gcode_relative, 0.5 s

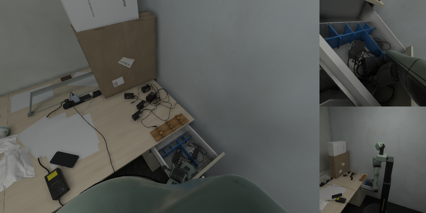R 161 -304 60, -11 13 -99, 14 -98 -14, 0, tips 20 49 150, 32 62 151, 9 60 151, -14 48 80. Base. Head -39 50. Camera 90 -48 1040, 49 -40 -77, -63 -78 0

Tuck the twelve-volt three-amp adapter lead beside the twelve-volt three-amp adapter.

G91 G1 X15.7 Y-23.4 Z15.2 A2.4 B-6.5 C15.0 S0.1
M100 (thumb) 0.9 15.2 -5.1
M100 (index) -1.6 -2.2 -2.2
M100 (middle) -0.8 -5.9 -3.1
M100 (ring) -0.2 0.1 -6.3
